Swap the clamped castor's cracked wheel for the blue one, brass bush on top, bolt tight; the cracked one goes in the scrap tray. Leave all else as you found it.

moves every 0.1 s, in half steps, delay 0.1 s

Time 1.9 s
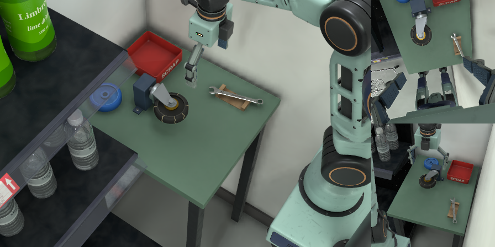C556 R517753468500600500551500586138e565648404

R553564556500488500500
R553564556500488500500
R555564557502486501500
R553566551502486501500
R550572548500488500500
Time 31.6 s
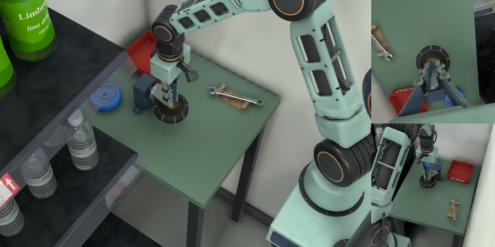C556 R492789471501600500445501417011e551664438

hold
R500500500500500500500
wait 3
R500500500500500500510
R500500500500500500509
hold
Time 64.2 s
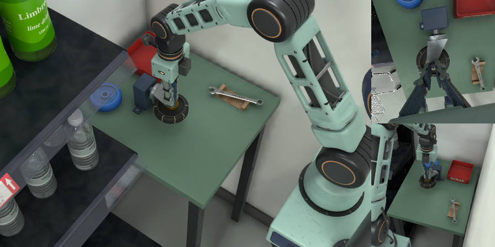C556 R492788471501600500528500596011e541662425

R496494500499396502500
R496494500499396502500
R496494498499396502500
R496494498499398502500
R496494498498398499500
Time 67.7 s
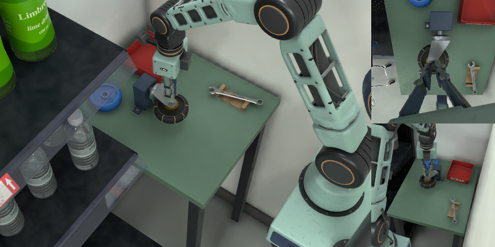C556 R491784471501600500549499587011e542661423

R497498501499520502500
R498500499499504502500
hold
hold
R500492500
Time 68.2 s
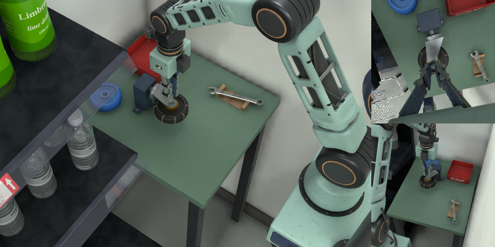C556 R491784471501600500557500582011e542661422

R500480500
R500464500
R501454503
R513462512
R529478525
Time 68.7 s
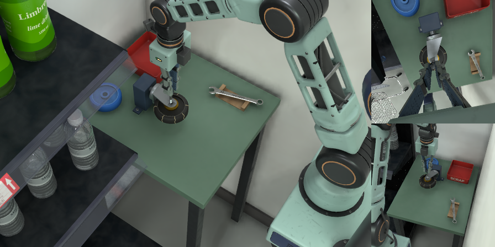C556 R492775471500600500557500582011e546658420

R552494543
R568506556
R567524553
R554542543
R531558525
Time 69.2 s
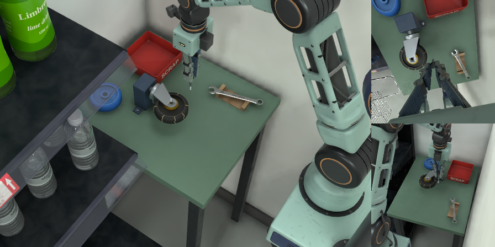C556 R507779484500600500557501582011e550659427

R513570510
R504574502
R500572500
R500562500
R500546500
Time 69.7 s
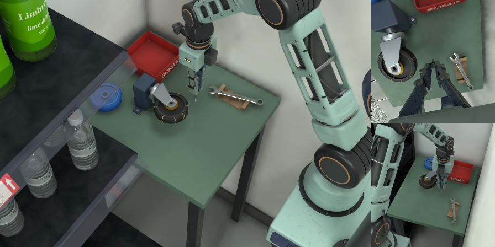C556 R509798486500600500557500582011e544666434

R500524500
hold
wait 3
R500500500
R500502500
R500504500
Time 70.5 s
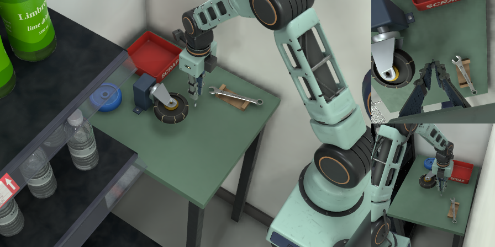C556 R509801486500600500557500582011e543667436

R500504500
R500504500
R500504500
R500504500
R500504500
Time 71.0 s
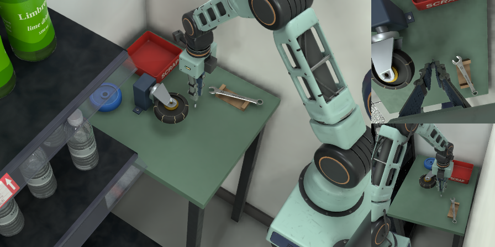C556 R509802486500600500557500582011e542668436

R500504500
R500500500
hold
hold
hold
hold
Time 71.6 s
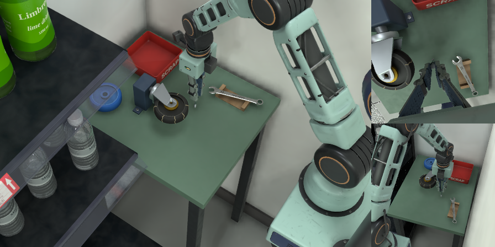C556 R509802486500600500557500582011e542668436

hold
R500500500500500500510
R500500500500500500509
hold
hold
R500498500
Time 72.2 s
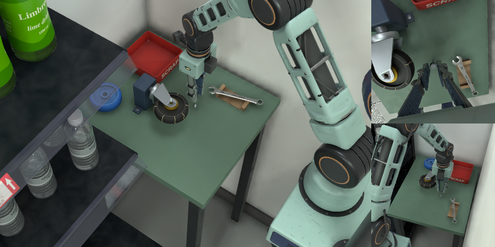C556 R509802486500600500557500582021e542668436

R500488500
R500476500
R500464500
R496454498
R490448492
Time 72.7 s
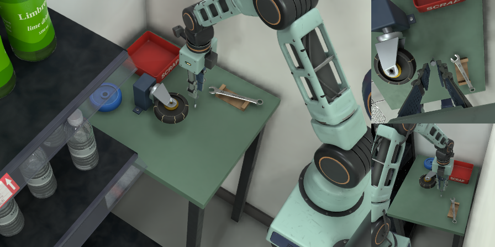C556 R509795485500600500557500582021e545664433

R482454486500500500540
R470474477500500500540
R462492467500500500540
R456500465501500498540
R455500462500500500540
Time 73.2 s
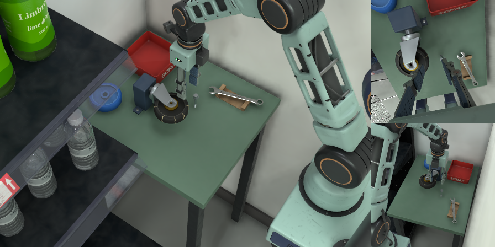C556 R501788478500600501557499582061e544662427

R456502465500500500540
R459504468500500500537
R469510475
R483514484
R492512493
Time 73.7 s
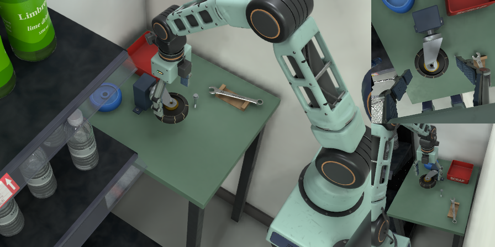C556 R492790471501600501557499582113e540663424

hold
R500500500
hold
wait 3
R500502500
hold
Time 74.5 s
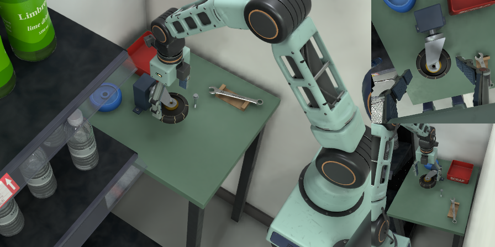C556 R491791471500600500557499582113e539664424

hold
hold
R502514501
R502528501
R502534501
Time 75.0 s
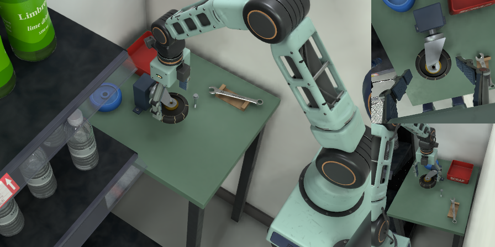C556 R491794471500600500557499582113e538665426

R500532500
R500528500
R500524500
R500514500
hold
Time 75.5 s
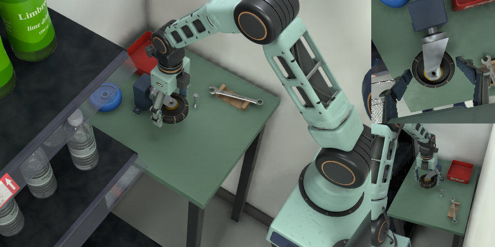C556 R491801471500600500557499582113e535668428

hold
R502500501500500500460
R500500500500500500460
R500500500500500500460
R500500500500500500460
R500500500500500500490
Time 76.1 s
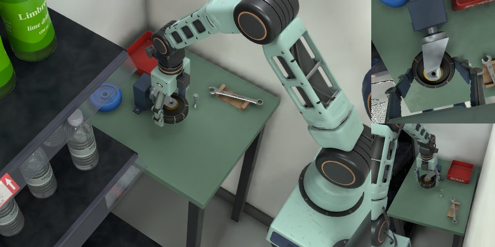C556 R492801471500600500557499582097e535668428

R500500500500500500490
R500500500500500500490
hold
hold
hold
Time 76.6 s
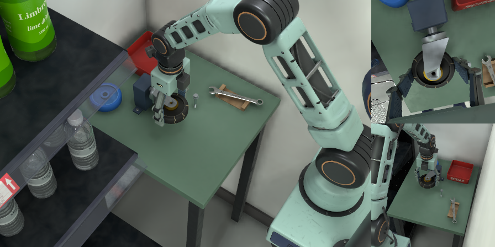C556 R492801471500600501557499582096e535668428

R503500497
R509500493
R524500484
R536500476
R542500470
R546500467
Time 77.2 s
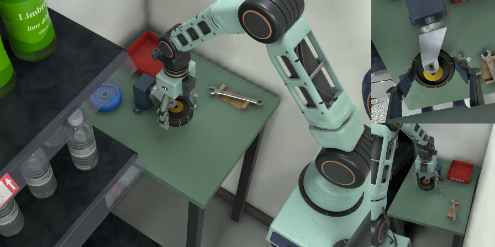C556 R497801467500600501557499582096e539664425

R548498468498500499500
R545490469
R533468477498506499500
R517446490500514500500
R500434511500520500500
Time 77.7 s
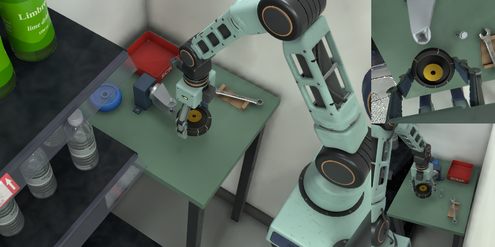C556 R508796459500600500560500580096e548657419

R485440533500524500500
R470462563498526499500
R459488585498524499500
R454500598500524500500
R456502599502524501500
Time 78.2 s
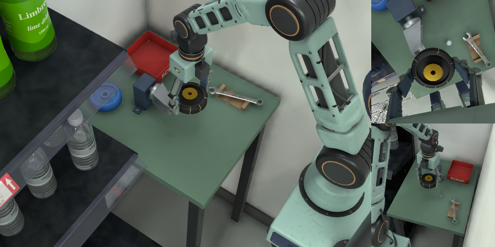C556 R501786474500600499576500565096e543661425

R456500597504524502500
R455500596502524501500
R455500596502524501500
R455500596502524501500
R454498598504524502500
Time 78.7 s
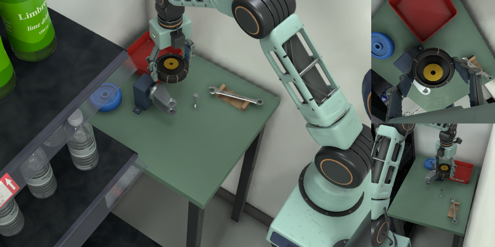C556 R489787500501600499589500546096e532678440

R456500599504524502500
R456504592501524503500
R458510587501524503500
R469534565504522502500
R480562539504520502500
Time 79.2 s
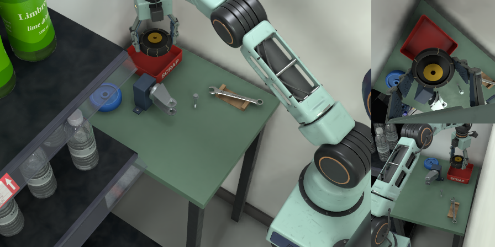C556 R478789525501600499597499524096e527705456

R490564520504514502500
R495550507501508503500
R497526501501504503500
hold
hold
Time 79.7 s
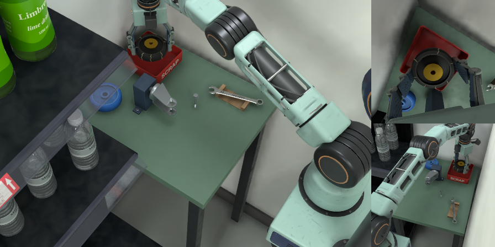C556 R476802528500600500599500515096e526714458

hold
hold
R501520503
R503542503
R503554503
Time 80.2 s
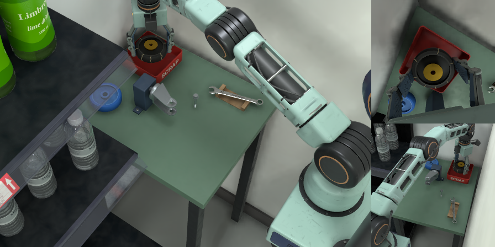C556 R476807528500600500599500515096e525716459

R501546503
R500532500
R500518500
R500510500
R500508500
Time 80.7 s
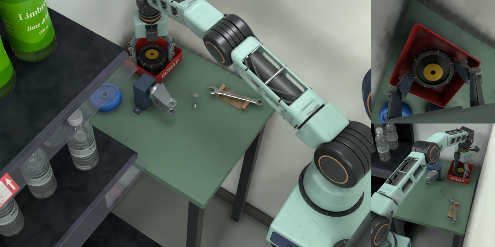C556 R476815529500600500599500515096e525721460

hold
hold
R500500500
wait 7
R500500500500500500511
hold
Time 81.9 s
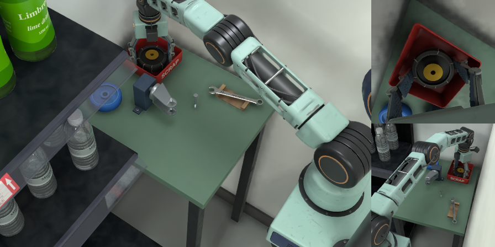C556 R476815529500600500599500515099e525721460

hold
hold
R500496500
R500482500
R500468500
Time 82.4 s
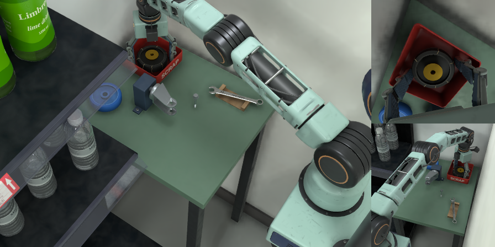C556 R476814529500600500599500515107e525720460

R500462500
R501468498500500500460
R500476500500500500460
R500482500500500500460
R499484502500502500460
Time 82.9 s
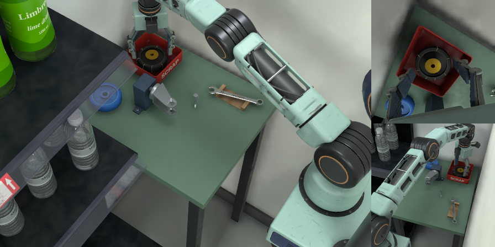C556 R476806529500600500599500515085e526715459

R500484500500500500465
hold
hold
hold
hold
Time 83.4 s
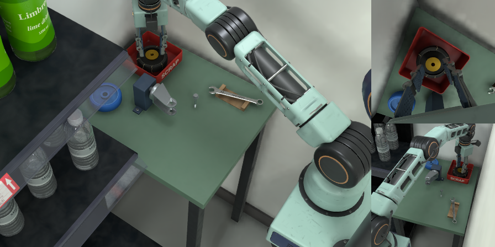C556 R476804529500600500599500515050e526714459

R500508500
R498518499
R498522499
R500516500
R500510500
